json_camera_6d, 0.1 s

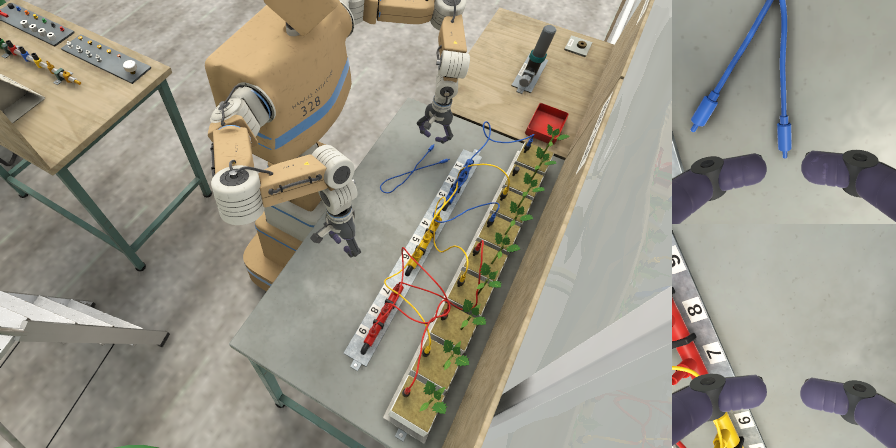R 17 59 1188, 6 56 83, -63 -62 46, 18, tips 0 -18 130, 0 17 130. L 329 -291 1546, 0 53 85, -82 -49 30, 18, tips 0 18 130, 0 -17 131. Base. Camera 2083, 0 -52 -85
{"right": {"position": [0.017, 0.059, 1.188], "rotation": [-0.774, 0.550, -0.313, -0.630, -0.624, 0.462], "gripper": 0.018, "thumb": [0.000, -0.018, 0.130], "index": [0.000, 0.017, 0.130]}, "left": {"position": [0.329, -0.291, 1.546], "rotation": [-0.573, 0.694, -0.435, -0.819, -0.488, 0.302], "gripper": 0.018, "thumb": [0.000, 0.018, 0.130], "index": [0.000, -0.017, 0.131]}, "base": [0.000, 0.000, 0.000]}

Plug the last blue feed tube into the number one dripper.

{"right": {"position": [0.017, 0.058, 1.188], "rotation": [-0.775, 0.550, -0.312, -0.630, -0.624, 0.462], "gripper": 0.018, "thumb": [0.000, -0.018, 0.130], "index": [0.000, 0.017, 0.130]}, "left": {"position": [0.328, -0.289, 1.551], "rotation": [-0.580, 0.691, -0.432, -0.815, -0.498, 0.298], "gripper": 0.018, "thumb": [0.000, 0.018, 0.130], "index": [0.000, -0.017, 0.130]}, "base": [0.000, 0.000, 0.000]}
